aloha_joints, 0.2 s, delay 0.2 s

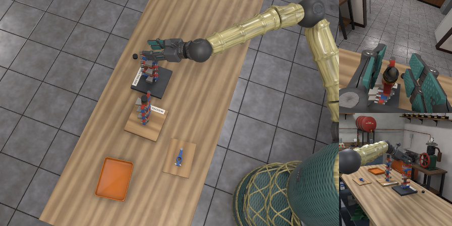R joints 125 42 65 95 -119 -53 -112, 968 -218 270, 87 -1 -50, -1 -100 0, 43. Torso joints 483. Camera 689 436 1364, 9 -36 -93, -94 -35 4
[2.175, 0.731, 1.133, 1.658, -2.072, -0.918, -1.957, 0.38, 0.483]

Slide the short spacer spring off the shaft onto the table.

[2.176, 0.731, 1.133, 1.657, -2.070, -0.917, -1.958, 0.01, 0.483]
